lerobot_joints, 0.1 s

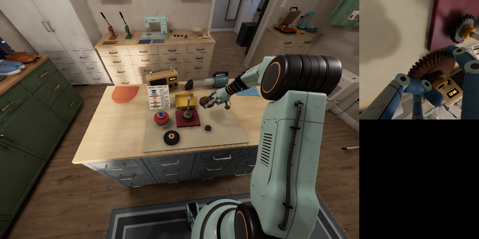R joints 18 38 84 41 53 -103, 601 -71 113, 25 43 -86, 44 74 50, 83, tips 0 27 99, 55 26 149, -54 26 149. Torso joints 300. Base. Head -6 51. Camera 46 202 667, 62 -7 -78, -11 -99 0
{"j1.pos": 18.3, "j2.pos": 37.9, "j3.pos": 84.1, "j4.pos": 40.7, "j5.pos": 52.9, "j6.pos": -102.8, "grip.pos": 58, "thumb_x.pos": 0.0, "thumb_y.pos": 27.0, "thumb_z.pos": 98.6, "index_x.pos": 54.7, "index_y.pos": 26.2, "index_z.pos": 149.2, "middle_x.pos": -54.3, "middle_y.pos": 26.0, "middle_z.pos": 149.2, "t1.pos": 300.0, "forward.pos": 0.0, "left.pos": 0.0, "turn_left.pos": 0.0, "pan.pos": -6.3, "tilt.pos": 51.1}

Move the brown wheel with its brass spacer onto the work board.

{"j1.pos": 19.4, "j2.pos": 43.4, "j3.pos": 82.8, "j4.pos": 42.9, "j5.pos": 50.1, "j6.pos": -107.2, "grip.pos": 48, "thumb_x.pos": 0.0, "thumb_y.pos": 26.8, "thumb_z.pos": 98.2, "index_x.pos": 37.7, "index_y.pos": 23.7, "index_z.pos": 149.9, "middle_x.pos": -36.8, "middle_y.pos": 23.5, "middle_z.pos": 149.8, "t1.pos": 300.1, "forward.pos": -0.2, "left.pos": -0.1, "turn_left.pos": 0.0, "pan.pos": -6.3, "tilt.pos": 51.1}
